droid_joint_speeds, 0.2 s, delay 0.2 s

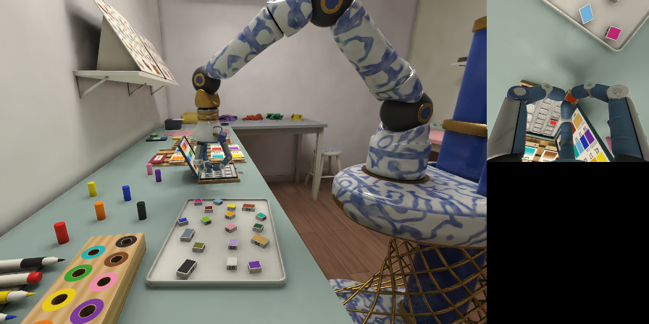R joints -14 42 -31 89 25 56 -21, 572 -58 57, 0 0 -100, 100 -5 0, 14, tips 0 -13 131, 15 6 132, -15 6 132. Torso joints 449. Base. Camera 503 592 277, -4 -96 -29, -100 4 0

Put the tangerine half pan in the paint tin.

[0.30, 0.20, -0.04, -0.21, 0.11, 0.01, -0.55, 1.00, 0.000, 0.000, 0.000, 0.000, 0.000, 0.000, 0.000, 0.000, 0.000, -0.001, 0.000, 0.000, 0.00]
